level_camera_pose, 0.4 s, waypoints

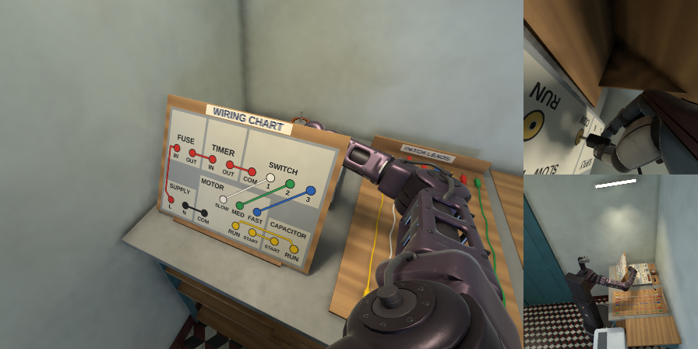R -27 446 532, -45 60 66, -83 -1 -56, 1, tips 15 29 104, 15 48 106, 6 38 52, -9 36 47, -18 35 42. Base. Head -36 44. Camera 517, 0 69 72, 100 0 0
R493611383455560566417499444001t500500500i500500500m500500500r500500500l500500500 B500500500 E500500

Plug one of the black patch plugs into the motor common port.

R493612383455560566417499444000t502514495i501486494
